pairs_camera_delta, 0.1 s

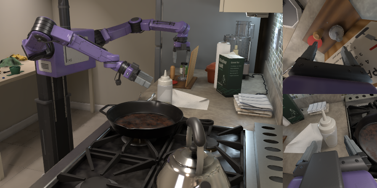R 36 -59 1391, 87 49 2, -15 32 -94, 92. L 261 -219 1869, 0 95 30, 98 -6 19, 78. Base. Camera 1428, 0 -95 -31

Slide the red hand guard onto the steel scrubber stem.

R: position x=+0 y=+0 z=+0 | L: position x=-41 y=+16 z=-44 rotation rx=+0.0 ry=-8.0 rz=-2.3 grip=+7 | base forward=+0 left=+0 turn_left=+0.0
